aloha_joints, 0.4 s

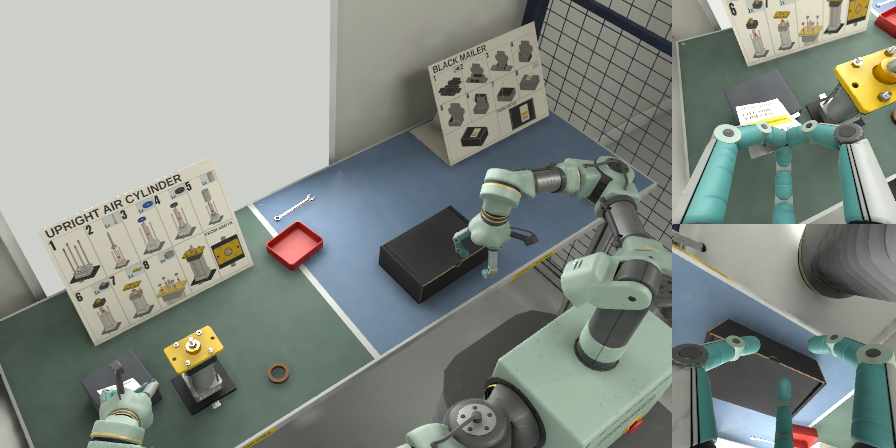R joints 79 45 -72 125 -137 128 122, 403 -192 136, 0 0 -100, 0 100 0, 60, tips 0 -38 140, 33 19 139, -33 19 140. L joints 75 82 -82 68 -70 57 -127, 541 610 142, 67 -27 -69, -1 -93 36, 0, tips 0 10 130, 5 -1 130, -8 -5 130. Torso joints 332. Base. Camera -162 649 1318, 54 -40 -75, -58 -81 2
[1.312, 1.429, -1.424, 1.182, -1.228, 0.994, -2.213, 0.00, 0.000, 0.010, 0.130, 0.005, -0.001, 0.130, -0.008, -0.005, 0.130, 1.387, 0.780, -1.264, 2.177, -2.388, 2.242, 2.138, 0.42, 0.000, -0.038, 0.140, 0.033, 0.019, 0.139, -0.033, 0.019, 0.140, 0.332, 0.000, 0.000, 0.000]

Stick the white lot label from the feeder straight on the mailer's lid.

[1.344, 1.443, -1.413, 1.202, -1.272, 1.033, -2.188, 0.00, 0.000, 0.010, 0.131, 0.003, -0.001, 0.130, -0.008, -0.004, 0.130, 1.387, 0.780, -1.265, 2.177, -2.388, 2.242, 2.138, 0.42, 0.000, -0.038, 0.140, 0.033, 0.019, 0.139, -0.033, 0.019, 0.140, 0.332, 0.000, 0.000, 0.000]
